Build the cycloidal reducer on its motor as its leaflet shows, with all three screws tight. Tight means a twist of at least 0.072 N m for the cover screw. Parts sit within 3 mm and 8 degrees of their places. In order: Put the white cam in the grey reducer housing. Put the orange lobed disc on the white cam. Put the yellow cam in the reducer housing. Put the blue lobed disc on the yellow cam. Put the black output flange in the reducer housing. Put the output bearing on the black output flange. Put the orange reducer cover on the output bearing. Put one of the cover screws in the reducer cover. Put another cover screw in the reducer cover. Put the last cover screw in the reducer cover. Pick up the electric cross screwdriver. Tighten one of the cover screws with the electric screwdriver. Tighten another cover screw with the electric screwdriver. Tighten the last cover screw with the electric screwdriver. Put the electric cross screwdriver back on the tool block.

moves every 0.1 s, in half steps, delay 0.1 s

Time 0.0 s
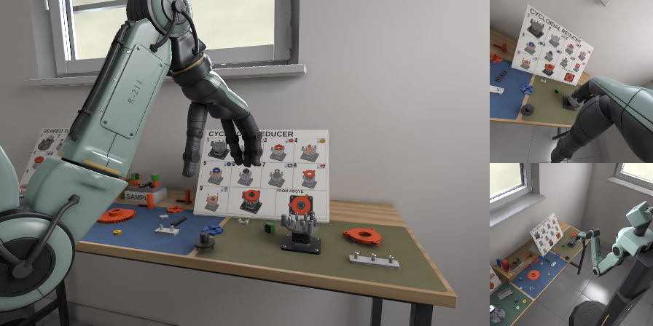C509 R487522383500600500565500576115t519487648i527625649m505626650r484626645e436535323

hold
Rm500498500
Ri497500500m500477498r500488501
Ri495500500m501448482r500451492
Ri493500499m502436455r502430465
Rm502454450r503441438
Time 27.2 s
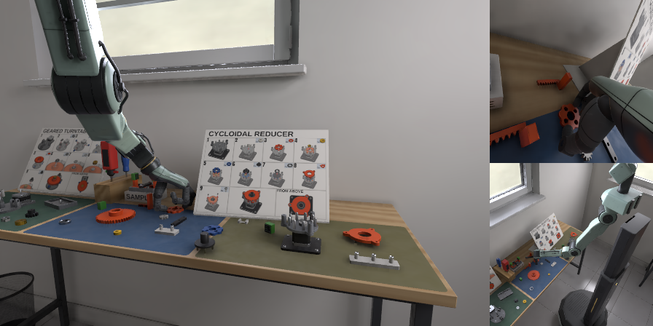C509 R442577478500600500592500539028t521523631i522589632m508551586r486548576e429486384

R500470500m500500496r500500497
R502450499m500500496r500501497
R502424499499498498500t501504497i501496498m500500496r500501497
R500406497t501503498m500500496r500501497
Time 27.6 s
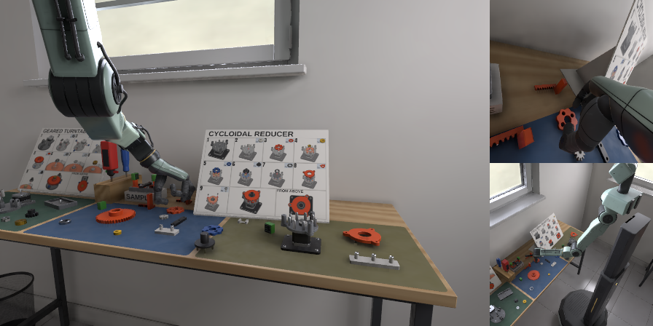C509 R442568478500600501592500539021t522528630i523584630m508552581r486549572e430488379

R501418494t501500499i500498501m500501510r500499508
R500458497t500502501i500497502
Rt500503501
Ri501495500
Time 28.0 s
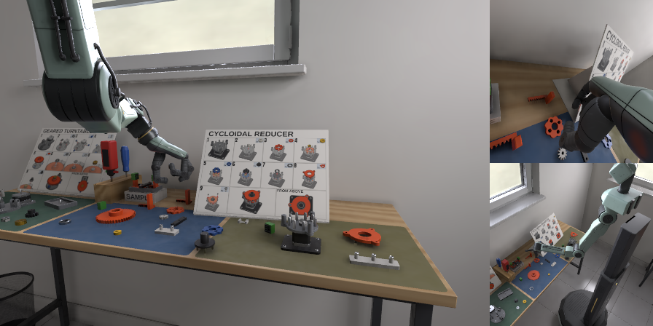C509 R442554477500600500592500539017t522530629i523581630m508552589r486548578e430489377

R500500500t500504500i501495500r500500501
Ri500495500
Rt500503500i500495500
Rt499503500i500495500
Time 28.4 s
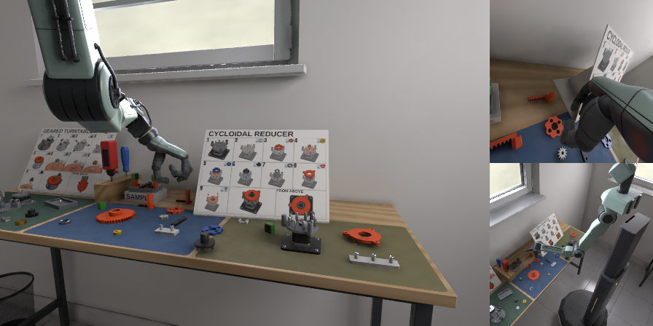C509 R442554477500600500592500539010t523535629i524575631m508553590r486548580e430489377

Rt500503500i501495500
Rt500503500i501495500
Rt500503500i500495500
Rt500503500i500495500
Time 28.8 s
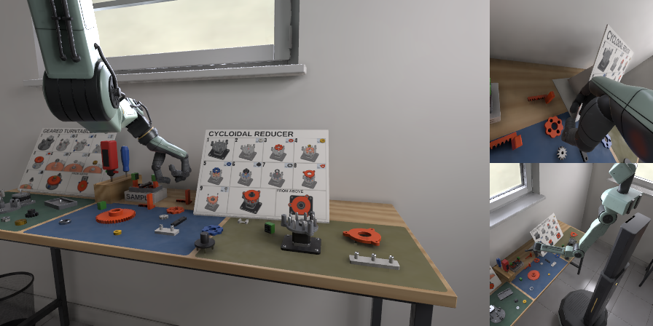C509 R442555477501600500592500539003t522538629i525569631m508553590r486548580e430489377

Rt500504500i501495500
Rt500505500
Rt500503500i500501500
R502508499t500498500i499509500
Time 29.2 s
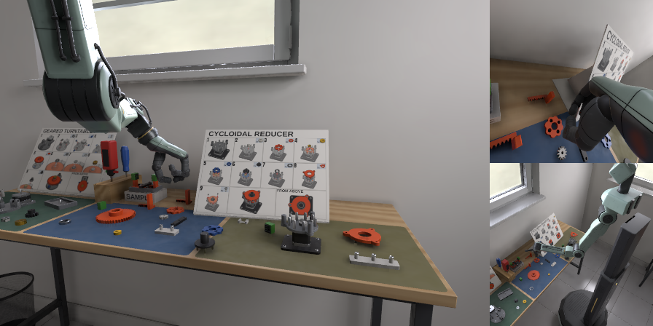C509 R442555477501600500592500539000t522543629i525563631m508553590r486548580e430489377

R502520496500502500500t500493500i498512500
R502538496500504500500t500490500i498512500
R502556499500506500500t500489500i498511500
R500562500500506500500t500489500i499511500
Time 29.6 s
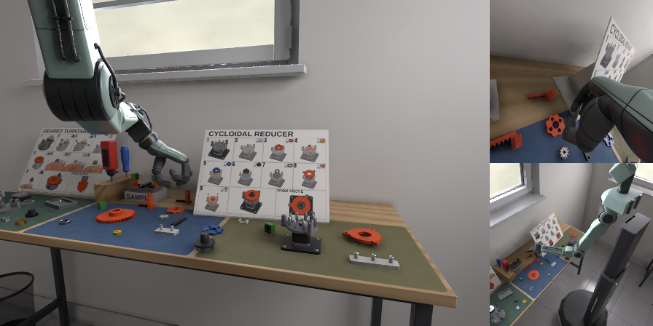C509 R443561477500600500593500537010t522536629i523577631m508553590r486548580e430488379

R500554500t500489500i499511500
R500534500t498490504i498510504
R500514497501500502500t499493504
hold
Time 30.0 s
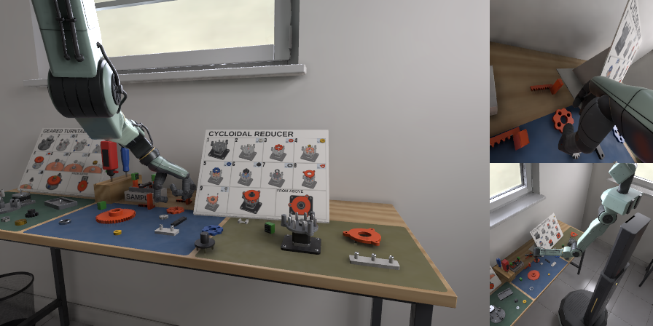C509 R443571477500600500593500535030t521522631i521591633m508553590r486548580e430487381

hold
R500502500
R500518500
R500532500
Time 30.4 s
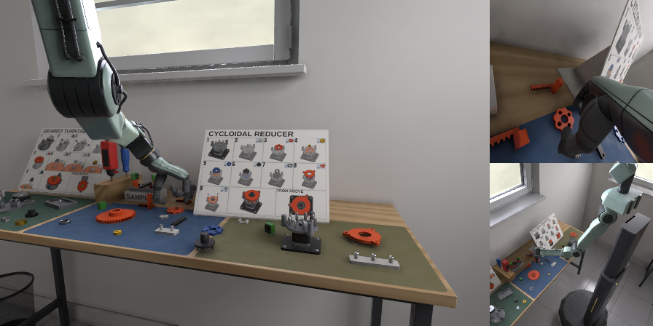C509 R443572477500600500594500535034t521520633i521592635m508553590r486548580e430487382

R500532500500502500500
R500522500
R502512499
hold
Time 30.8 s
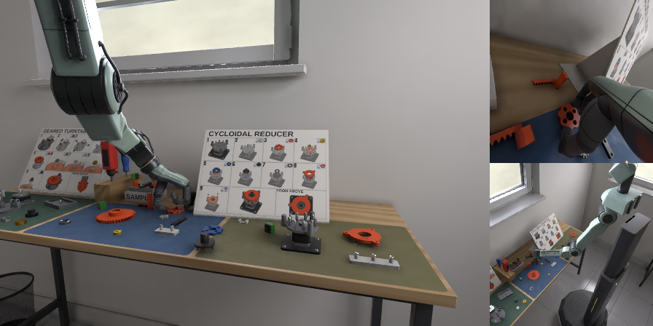C509 R443578477500600500594500535033t521520633i521592634m508553590r486548580e429486384

hold
Rt500502496i500499497
Rt501506496i501496496
Ri501496497
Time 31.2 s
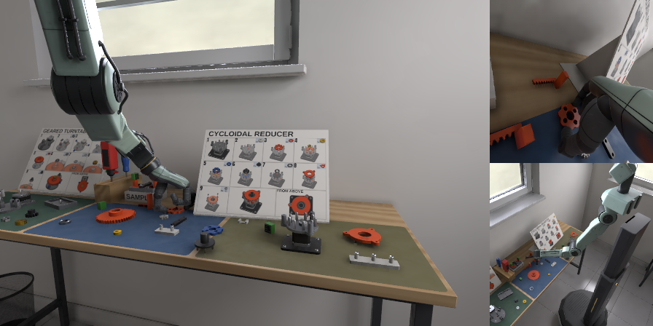C509 R443578477500600500594500535032t521521631i521591633m508553590r486548580e429486384

Rt500500501i501496499
Rt499500501i500498500m500500499
Rt499503500i500496499m500500497r500500497
R498498501t500506499i500496499m500499496r500500496
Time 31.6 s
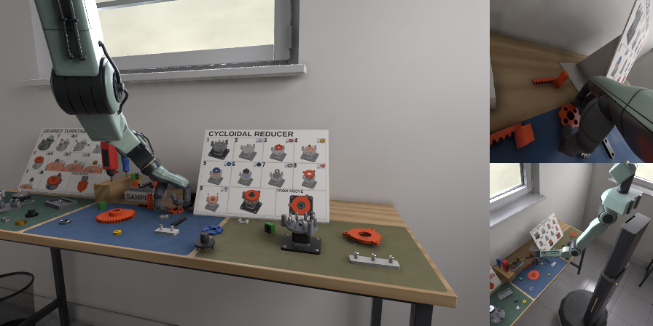C509 R443578477500600500594500535030t522522631i522589631m508553589r486548580e429486384

R498492501m500500496
R500484500i501495498m500500496r500500496
R502476499m500500496
R502464499m500500496r500500497
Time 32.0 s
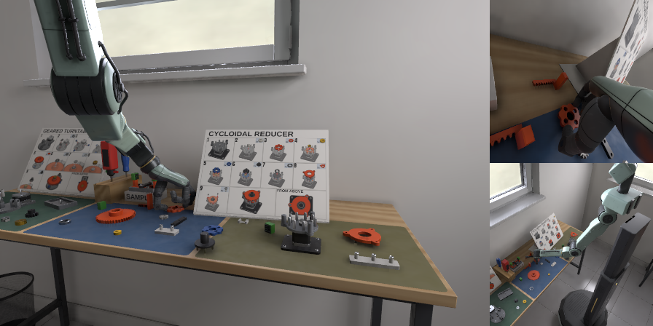C509 R443575477500600500594500535029t521523631i522589631m508553584r486548574e429487383

R502438499500498500500m500500496r500501497
R504416495
R512406486500498500500m500500497r500501497
R519404478m500500497r500501497
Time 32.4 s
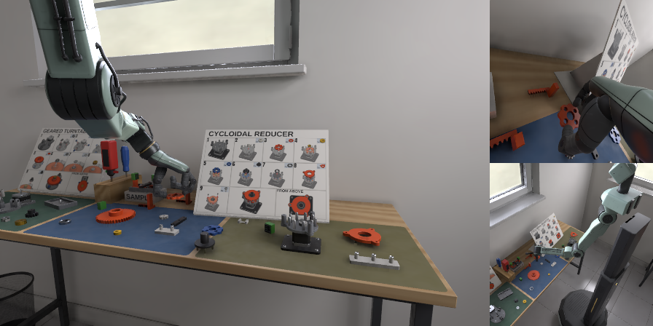C509 R443560476500600501593500536029t521523631i522589631m508553579r486549571e431490376

R530412464497498500500
R542422450497496500500i500495499m500501498r500501498
R554440436
R564458426500498500500
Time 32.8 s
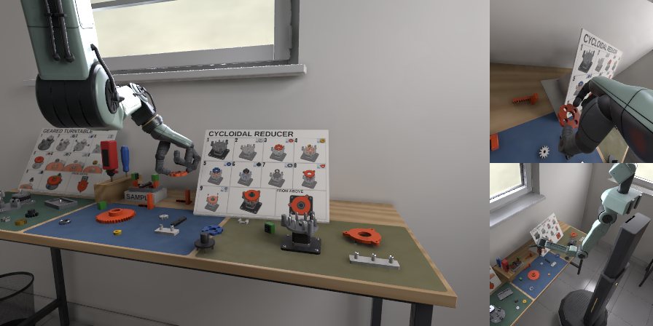C509 R451542467500600500592500538030t521523631i522589631m508553576r486551568e434493364

R567478420499498498500
R571492418499498498500
R573500421499498498500
R575500424499498498500
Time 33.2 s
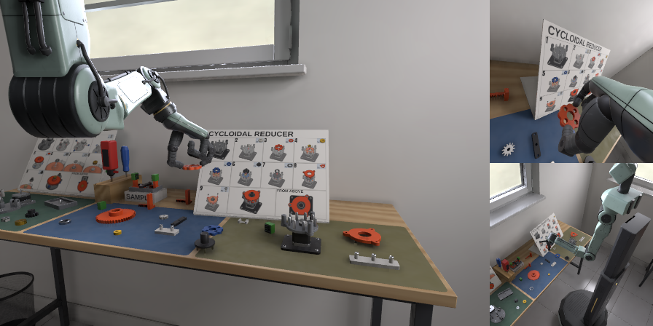C509 R466537450500600500592500540030t521523631i522589631m508554576r486551567e437495347

R579500426499498498500
R583500431499498498500
R586502439499498498500
R590500443499498498500
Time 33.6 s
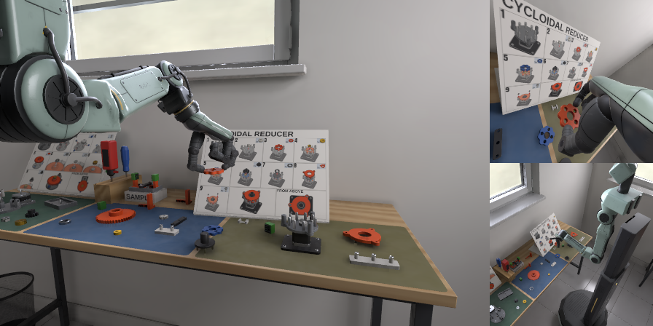C509 R484537434499600500591501542030t521523631i522589631m508554576r486551567e434494336

R594500448500498497500
R596500451500498497500
R597502456499498498500t501506498r500501500
R601504460499498498500
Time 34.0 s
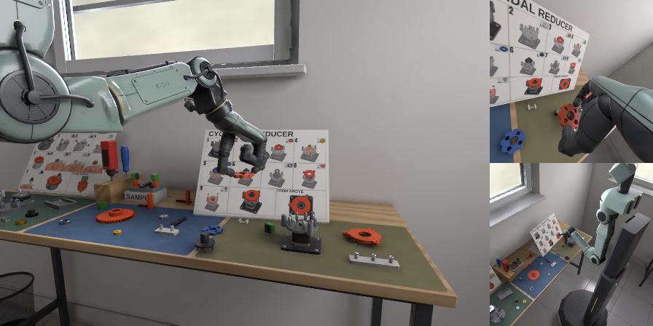C509 R505537423499600500590501544030t521523631i522589631m508554576r486551567e431494337

R602512465500498497500
R599522464500498497500
R588538467499498498500
R573552474499498498500
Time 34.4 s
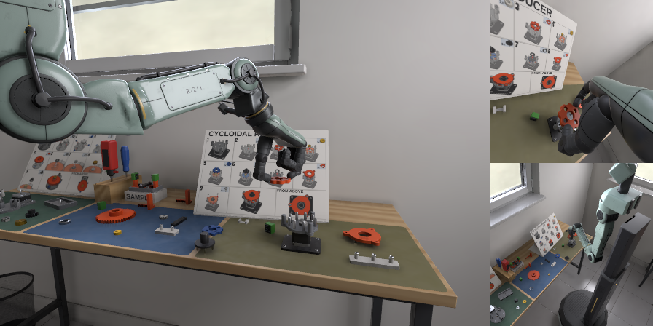C509 R526541415499600500589501546030t522523630i522589631m508554576r486552567e437495344

R548558483500498497500
R525558490
R508550497
R501538502
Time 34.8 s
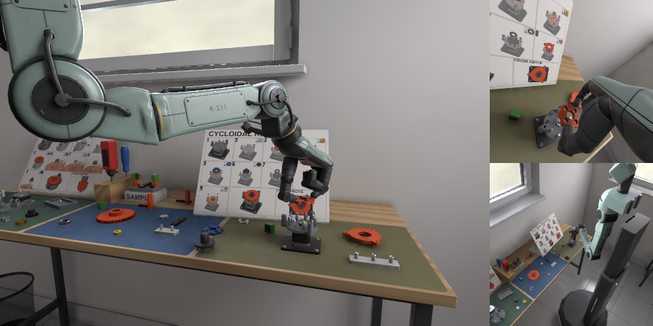C509 R536553411499600500588501547030t522523630i522589631m508554576r486552567e440495346

R500522503
hold
R500502500
hold
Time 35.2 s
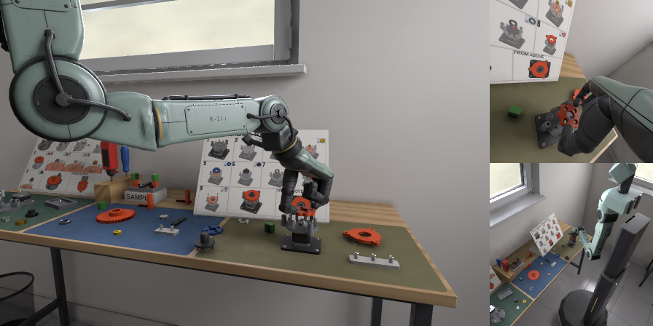C509 R536557412500600500588500547030t522523630i522589631m508554576r486552567e440495346

hold
R497504500
R496508501500502500500
R497508500
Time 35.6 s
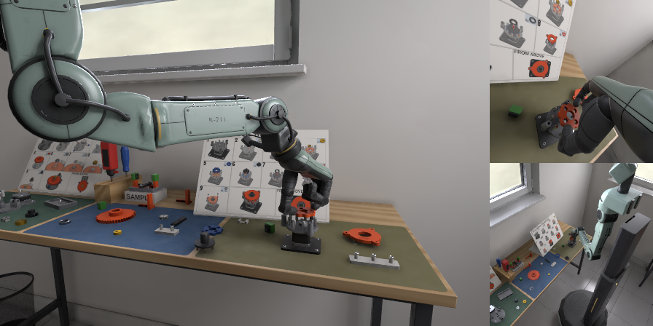C509 R535558412500600500589500546030t522523630i522589631m508554576r486552567e439495346

R499506498
R500506500
R500508500
R500508500
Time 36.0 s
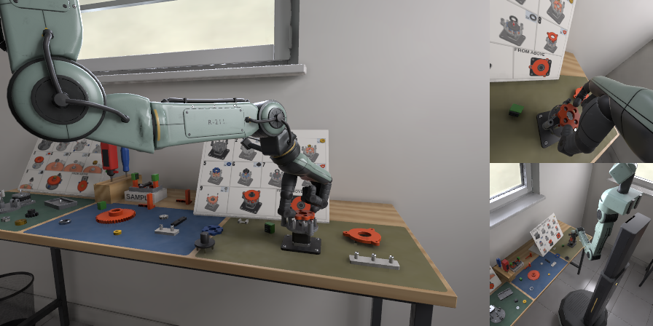C509 R535560412500600500589500546030t522523630i522589631m508554576r486552567e439495346

R500508500
R500506500
hold
hold
R500500500
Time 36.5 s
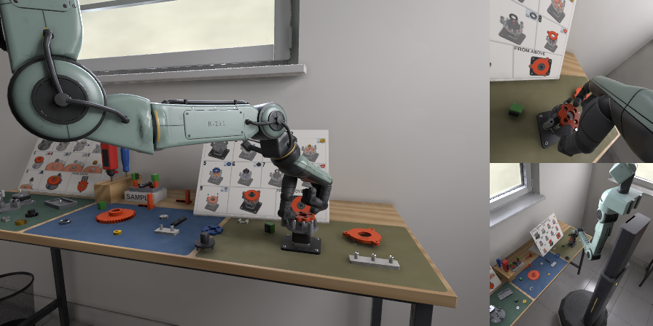C509 R535560412500600500589500546030t522523630i522589631m508554576r486552567e439495346

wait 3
Rt500504499i501497499
Rt500501500i500499500
R500500500t500499501i500500501
R500494500t499499502i499501502
R497484500t500499502
